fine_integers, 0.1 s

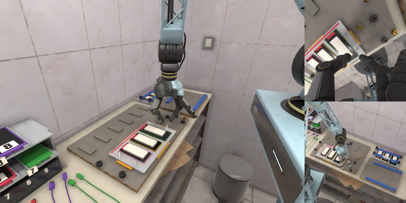R 458 -140 92, 0 0 -100, -77 -64 0, 22, tips 0 -24 175, 30 124 157, 0 22 178, -30 119 162. Camera 309 418 447, 33 -84 -43, -93 -37 1
45847,-13995,9245,-28427,13304,50,2215,0,-2381,17533,3034,12442,15730,0,2165,17774,-3035,11943,16163

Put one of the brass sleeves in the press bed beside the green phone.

43601,-19843,9235,-26442,17061,65,2283,0,-2395,17529,3034,12468,15719,0,2172,17768,-3034,12243,15863
